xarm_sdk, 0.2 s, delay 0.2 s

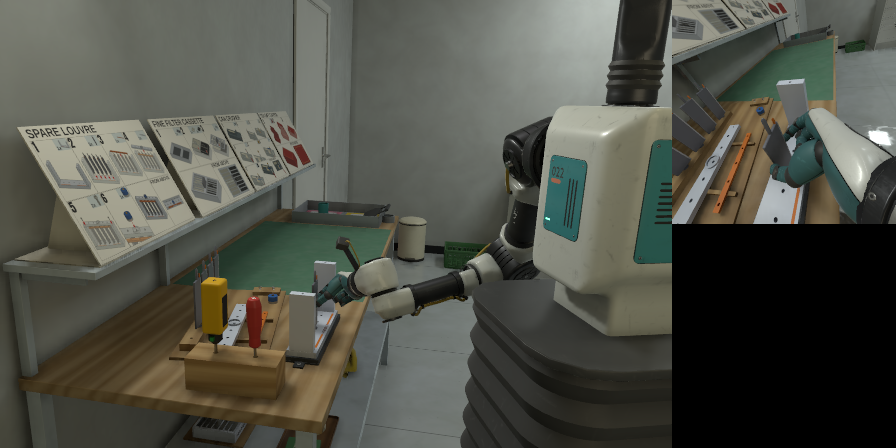R 352 -530 102, 73 -26 -64, -33 -94 0, 26, tips 14 18 124, 14 74 125, 7 45 63, -10 43 55, -22 42 51. Base. Camera 485 649 580, -14 -96 -23, -99 14 2
arm.set_servo_cartesian([351.9, -529.7, 102.4, 179.7, -50.4, -19.2])
arm.set_gripper_position(228)
arm.move_thumb(14.0, 18.4, 124.2)
arm.move_index(14.1, 73.8, 125.1)
arm.move_middle(6.6, 44.5, 63.1)
arm.move_ring(-10.4, 42.9, 55.5)
arm.move_little(-22.2, 42.1, 50.8)
base.move(0.0, 0.0, 0.0)

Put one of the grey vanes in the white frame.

arm.set_servo_cartesian([351.9, -529.8, 102.3, 179.7, -50.3, -19.2])
arm.set_gripper_position(238)
arm.move_thumb(13.9, 16.1, 124.3)
arm.move_index(14.2, 75.9, 125.3)
arm.move_middle(6.6, 44.6, 63.1)
arm.move_ring(-10.5, 43.2, 55.1)
arm.move_little(-21.8, 42.1, 50.8)
base.move(-0.1, 0.0, 0.0)
